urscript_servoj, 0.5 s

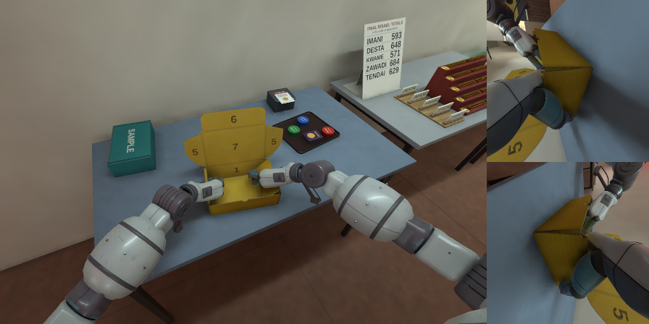R joints 30 44 -37 96 73 -30 -96, 705 -203 38, 78 3 -63, -4 100 -1, 48, tips 21 27 152, 30 98 155, 6 93 155. L joints 29 25 -41 99 26 -37 -64, 700 25 30, 80 9 -59, -6 100 7, 3, tips 20 -46 152, 29 -69 153, 7 -69 153. Torso joints 550. Base. Head -10 47. Camera 130 -14 750, 67 -12 -73, -17 -98 0
servoj([0.5181, 0.7640, -0.6543, 1.6811, 1.2664, -0.5232, -1.6740]) # right
rq_move(153) # right
set_thumb([0.021, 0.027, 0.152]) # right
set_index([0.030, 0.098, 0.155]) # right
set_middle([0.006, 0.093, 0.155]) # right
servoj([0.5102, 0.4422, -0.7137, 1.7303, 0.4616, -0.6535, -1.1251]) # left
rq_move(248) # left
set_thumb([0.020, -0.046, 0.152]) # left
set_index([0.029, -0.069, 0.153]) # left
set_middle([0.007, -0.069, 0.153]) # left
set_torso([0.550])
set_base([0.000, 0.000, 0.0000])
set_head([-0.1753, 0.8208])

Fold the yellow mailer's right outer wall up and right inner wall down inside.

servoj([0.5052, 0.7783, -0.6469, 1.6733, 1.3083, -0.4865, -1.7276]) # right
rq_move(205) # right
set_thumb([0.023, 0.039, 0.151]) # right
set_index([0.029, 0.086, 0.153]) # right
set_middle([0.007, 0.079, 0.152]) # right
servoj([0.5024, 0.4454, -0.7171, 1.7225, 0.4483, -0.6218, -1.1392]) # left
rq_move(255) # left
set_thumb([0.016, -0.078, 0.138]) # left
set_index([0.029, -0.050, 0.144]) # left
set_middle([0.007, -0.059, 0.148]) # left
set_base([0.000, 0.000, -0.0003])
